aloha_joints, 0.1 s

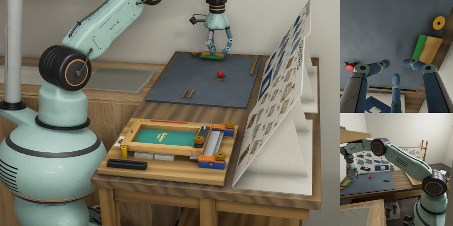R joints 1 45 49 0 76 -8, 636 -9 66, 0 0 -100, 99 13 -1, 35, tips 0 -25 146, 22 12 147, -22 12 147. Torso joints 200. Base. Camera -911 -1355 766, 63 65 -42, 71 -70 -3
[0.013, 0.786, 0.851, -0.002, 1.328, -0.139, 0.24, 0.000, -0.025, 0.146, 0.022, 0.012, 0.147, -0.022, 0.012, 0.147, 0.200, 0.000, 0.000, 0.000]

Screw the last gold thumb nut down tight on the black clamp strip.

[-0.072, 0.845, 0.747, -0.020, 1.368, -0.431, 0.25, 0.000, -0.026, 0.147, 0.022, 0.012, 0.147, -0.022, 0.012, 0.147, 0.200, 0.000, 0.000, 0.000]
